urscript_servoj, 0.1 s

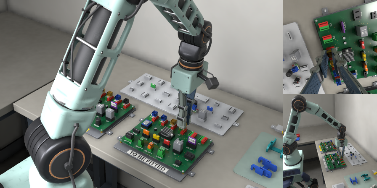R joints 21 21 20 113 -9 48 -89, 465 -27 54, 0 1 -100, -100 -5 0, 13. Torso joints 313. Base. Camera -336 -493 749, 66 51 -55, 63 -78 3
servoj([0.3701, 0.3749, 0.3572, 1.9653, -0.1598, 0.8324, -1.5500])
rq_move(232)
set_torso([0.313])
set_base([0.000, 0.000, 0.0000])

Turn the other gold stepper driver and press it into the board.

servoj([0.3648, 0.3863, 0.3535, 1.9719, -0.1665, 0.8140, -1.5425])
rq_move(242)
